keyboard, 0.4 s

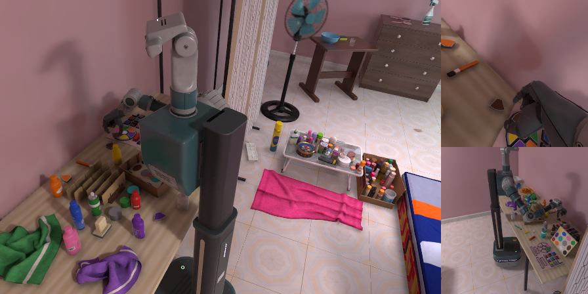R -430 911 1232, 0 100 0, -99 0 16, 27, tips 15 18 125, 15 76 125, 6 44 74, -10 40 66, -21 39 59. Base. Camera 988, 5 61 79, 100 -9 0

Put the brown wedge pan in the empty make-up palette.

> a21 f29 s15 q13
